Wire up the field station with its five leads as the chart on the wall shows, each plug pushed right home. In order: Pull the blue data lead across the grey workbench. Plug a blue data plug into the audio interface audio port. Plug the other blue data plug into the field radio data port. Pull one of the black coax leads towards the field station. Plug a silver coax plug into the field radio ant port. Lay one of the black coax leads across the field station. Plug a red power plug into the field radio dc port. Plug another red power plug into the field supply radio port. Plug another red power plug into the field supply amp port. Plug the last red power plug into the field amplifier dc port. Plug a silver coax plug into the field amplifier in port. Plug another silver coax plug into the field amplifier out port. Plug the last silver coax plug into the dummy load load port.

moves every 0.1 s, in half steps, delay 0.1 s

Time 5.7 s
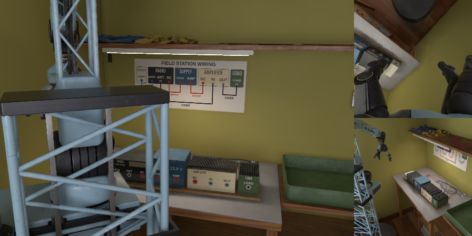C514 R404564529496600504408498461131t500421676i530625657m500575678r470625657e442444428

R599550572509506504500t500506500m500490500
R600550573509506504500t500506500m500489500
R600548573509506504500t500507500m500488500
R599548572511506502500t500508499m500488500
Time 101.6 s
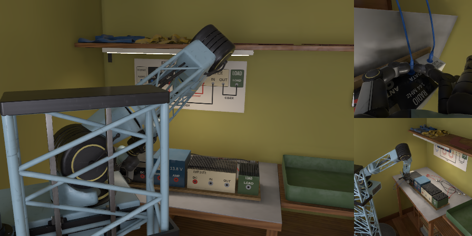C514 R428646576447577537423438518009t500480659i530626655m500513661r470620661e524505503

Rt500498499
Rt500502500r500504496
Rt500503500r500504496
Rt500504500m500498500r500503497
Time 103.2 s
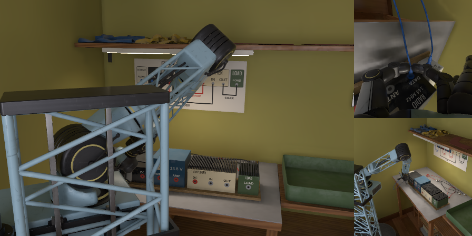C514 R428646574447577536423438518001t500482658i530625657m500506661r470621661e525505503

Rt500525483i500493506m500466469r500494505
R500498507t500525483i500492506m500465469r500493506
R503498514t500525482i500492506r500492506
R503498517t500526482i500492506r500494504
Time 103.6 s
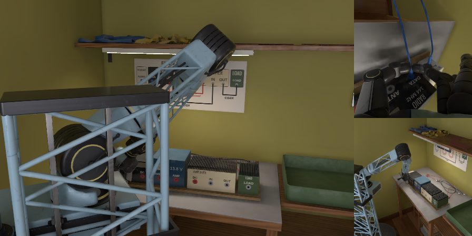C514 R428646574447577536423438518000t500483659i530617663m500507661r470615665e524505503

R505498515t500526481i500492505m500464468r500495503
R506498516i500492505r500496503
R507498519i500492505r500494503
Ri500492505
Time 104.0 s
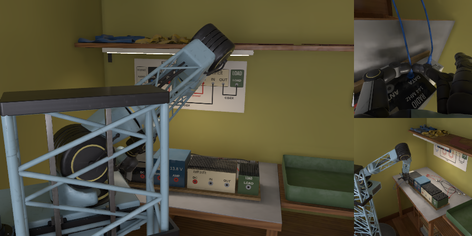C514 R428646575447577535424438519000t500483659i530607670m500507661r470608670e524505503

Ri500493504r500499500
Ri500496502
hold
R506498516
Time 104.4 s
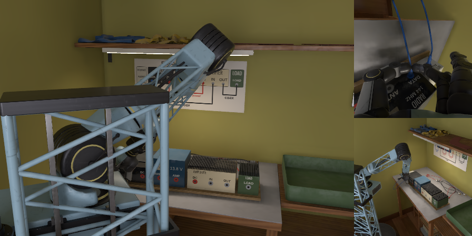C514 R428645575447577535424438519000t500483659i530598675m500507661r470601675e524505503

Ri500499500
hold
Ri500498501
Ri500497501
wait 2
R502498504500500500500t500524483i500503499m500468472r500508495
R504498505501500498500t500512490i500515492m500485486r500515490
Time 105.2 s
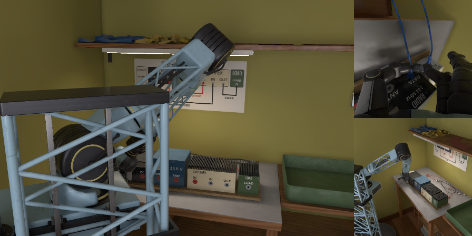C514 R428645575447577535424438519000t500484659i530595676m500507661r470601674e524505503

Rt500497498i500522487m500507497r500521485
Rt500491500i500522486m500516499r500518486
Rt500490501i500516489m500518500r500511491
R502498501t500492500i500510492m500513502r500506494
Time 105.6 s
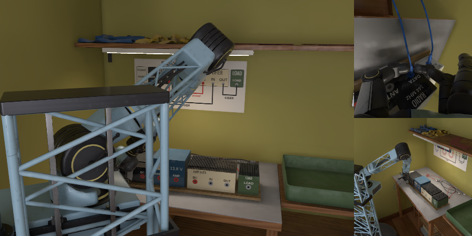C514 R428645576447577536423439519018t500478659i530620661m500519659r470621660e523504503

R500498500t500497499m500504501
hold
hold
hold
R509486494t500502500m500499500
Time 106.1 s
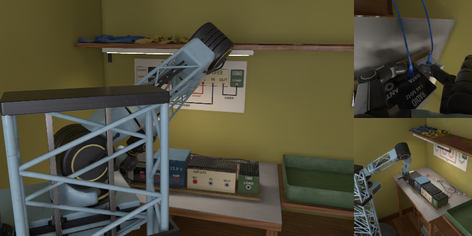C514 R428645576447577536423439518025t500475657i530624657m500523660r470624657e523504503

R519468486
R530444479499500497500m500499500
R537426476499500494500
R530422486498500489500
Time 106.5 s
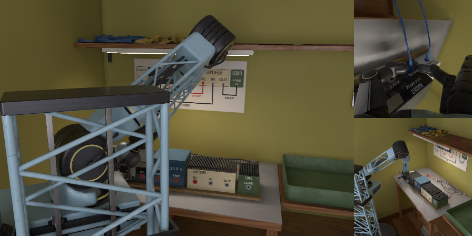C514 R432638573448578536423439519023t500476657i530624657m500522660r470624657e522497496

R517428499497500486500e426406459
R509436508495500485500e421416467
R515438514497500483500e418424472
R535444545496500481500
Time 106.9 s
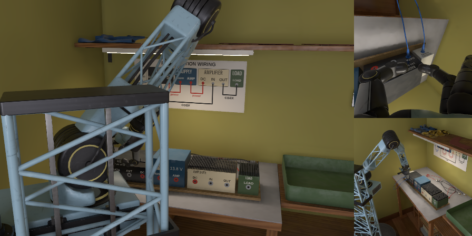C514 R438621572457583534417449520022t500476657i530624657m500522660r470624657e504472484

R560454580496500481500
R576474603498500484500
R583490607502502487500
R586500606500502488500
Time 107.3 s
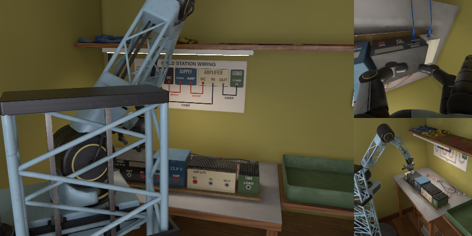C514 R452613589468589533411460521022t500477657i530625657m500522660r470624657e494469490

R583500607502502489500
R585500608503502488500
R585500608503502488500
R583502607503502488500
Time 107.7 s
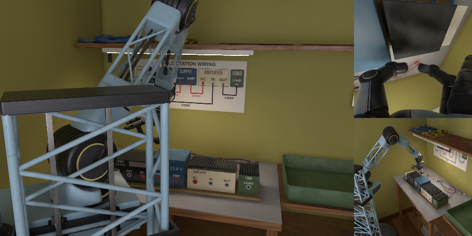C514 R469613610474591533409466521022t500477657i530625657m500522660r470624657e496475499

R586502606503502488500
R586502606503502488500
R585502608503502488500
R583506607505502489500
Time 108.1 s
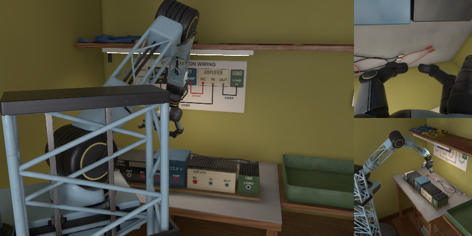C514 R490613635482592534406474522022t500477657i530625657m500522660r470624657e498490515

R581514606505502489500
R577542598505502489500
R568574585504502491500
R549602563503502492500
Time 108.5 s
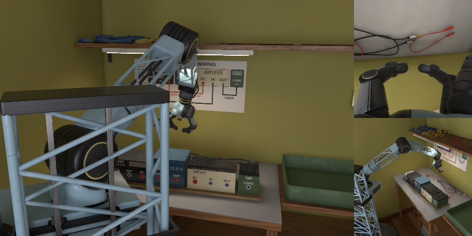C514 R507619657489593536404480522022t500477657i530625657m500522660r470624657e499510530

R534616544
R519608529503502495500
R518590519
R510560511
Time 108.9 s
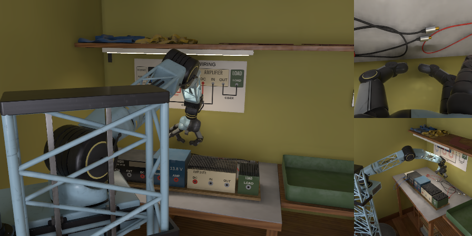C514 R514639666492593536404483523022t500477657i530625657m500522660r470624657e500526538

R503536507504500498500
R502516504
R500506500
hold
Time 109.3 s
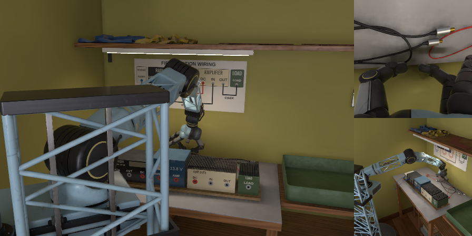C514 R516648668493593537404484522022t500477657i530625657m500522660r470624657e500532540

hold
R500506500500502500500t500501500m500498500
R500514500499506502500m500497499r500500501
R498524499499510502500t500505498i500497502m500491496r500498503
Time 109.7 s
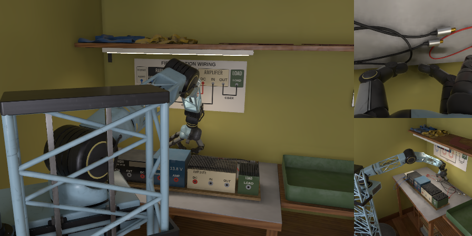C514 R516648668494593537404484523022t500477657i530625657m500522660r470624657e500533540

R499528497501510503500t500499500i500500499m500499500r500500501
R499522497501508503500t500504499i500499501m500494498r500497502
R501514498500506500500t500499501i500503498m500503502r500501499
Rt500500501
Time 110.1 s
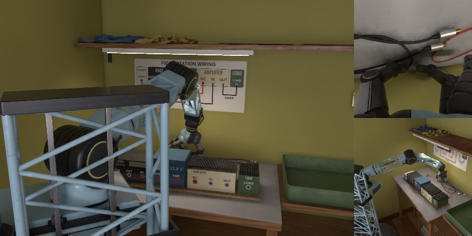C514 R516654667494593537406482530015t500478657i530623658m500517659r470623659e500535541

hold
Rm500502501
hold
hold
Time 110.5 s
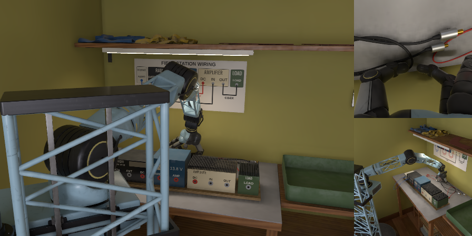C514 R516654667495593537406483531017t500479658i530624658m500519660r470625657e499535541

R498500499t500502500m500498500
Rt500505500m500495500
Rt500505500
Rt500505500m500495500
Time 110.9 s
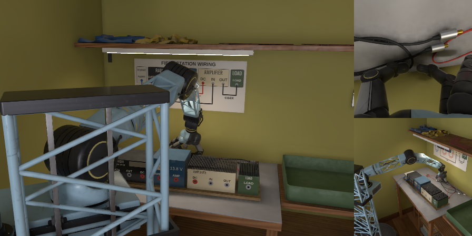C514 R516654667495593537406483531014t500480658i530624658m500517660r470625657e499535542

Rt500504500m500495500
Rt500504500m500495500
Rt500504500m500495500
Rt500504500m500495500
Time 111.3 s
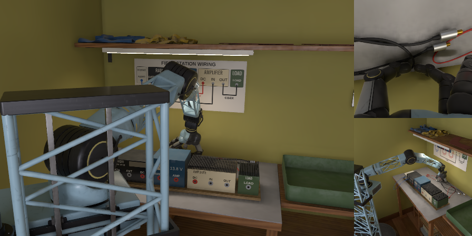C514 R516654667495593537406483531003t500485658i530624658m500511661r470625657e499535542

Rt500505499m500494499
Rt500501499m500494499
Rt500506496i500499500m500490494r500498502
Rt500515489i500497503m500477483r500495504
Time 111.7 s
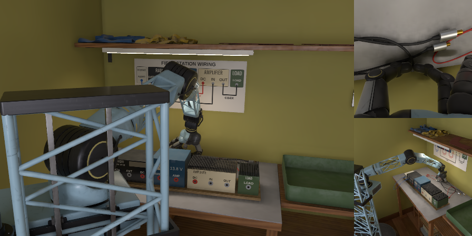C514 R516654667495593537406483531000t500486659i530624658m500509662r470625657e499535542

Rt500523483i500494505m500467472r500493506
Rt500523483i500493506m500466471r500493506
Ri500492506m500467472r500492506
R501494498503500499500t500523483i500492506m500467472r500492506
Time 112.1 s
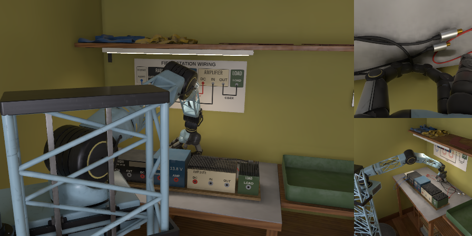C514 R516654667495593537406483531000t500488658i530617663m500507659r470619662e499535542

R501486498i500493505r500492506
R504472498507496497500i500494504r500492505
R505460496510494495500r500493504
R507454493512494496500r500497502
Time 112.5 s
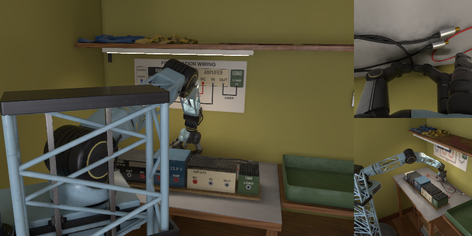C514 R516652667496592540406483529000t500488658i530609670m500507659r470610669e500531540

R506456494511494498500i500497501r500495503
R504468498507494497500i500497501r500495503
R504480498504496498500i500496502r500497501
R500490500i500494503r500498501
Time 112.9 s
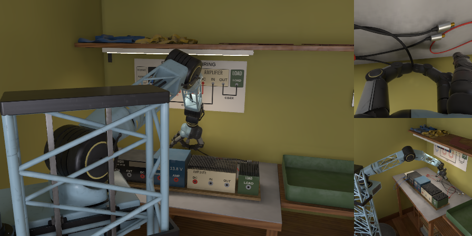C514 R518643666497588547404484524000t500488658i530604672m500507659r470603673e502523535

R500496500i500494503r500498501
Rr500496502
Ri500496502r500497501
Ri500496501
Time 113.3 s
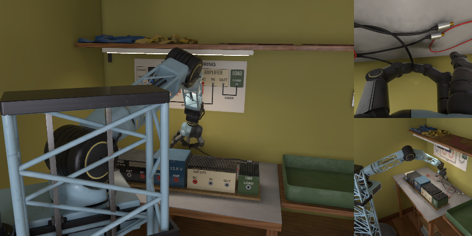C514 R518641666497588547404484523000t500488658i530598675m500507659r470598675e503523534

R501492498503500499500i500497501r500498501
R505482496506502499500r500497501
R512462493509502497500
R520442492513502494500
